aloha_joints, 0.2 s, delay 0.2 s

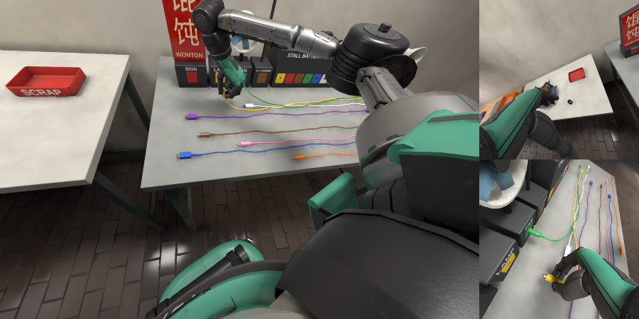R joints 104 49 -92 84 -103 105 -21, 581 -316 51, 27 18 -95, -51 -81 -30, 7, tips 14 35 124, 23 57 126, 6 57 125, -10 43 56, -22 42 51. L joints 140 59 -65 101 95 -115 43, 410 259 439, 0 0 -100, -100 0 0, 96, tips 15 12 123, 21 -106 124, 4 -106 125, -13 -107 122, -28 -104 102. Torso joints 175. Base. Head -34 46. Camera 155 -46 385, 41 -39 -82, -55 -82 12
[2.435, 1.024, -1.130, 1.764, 1.661, -2.006, 0.759, 1.00, 0.015, 0.012, 0.123, 0.021, -0.106, 0.124, 0.004, -0.106, 0.125, -0.013, -0.107, 0.122, -0.028, -0.104, 0.102, 1.811, 0.859, -1.606, 1.472, -1.790, 1.832, -0.367, 0.07, 0.014, 0.035, 0.124, 0.023, 0.057, 0.126, 0.006, 0.057, 0.125, -0.010, 0.043, 0.056, -0.022, 0.042, 0.051, 0.175, 0.000, 0.000, 0.000, -0.601, 0.801]

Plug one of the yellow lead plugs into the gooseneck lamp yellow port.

[2.436, 1.025, -1.129, 1.765, 1.662, -2.007, 0.760, 1.00, 0.015, 0.012, 0.123, 0.021, -0.106, 0.124, 0.004, -0.106, 0.125, -0.013, -0.107, 0.122, -0.028, -0.104, 0.102, 1.811, 0.727, -1.607, 1.166, -1.820, 1.788, -0.508, 0.00, 0.017, 0.051, 0.119, 0.022, 0.049, 0.122, 0.006, 0.051, 0.122, -0.010, 0.043, 0.056, -0.022, 0.041, 0.051, 0.175, 0.000, 0.000, 0.000, -0.601, 0.801]
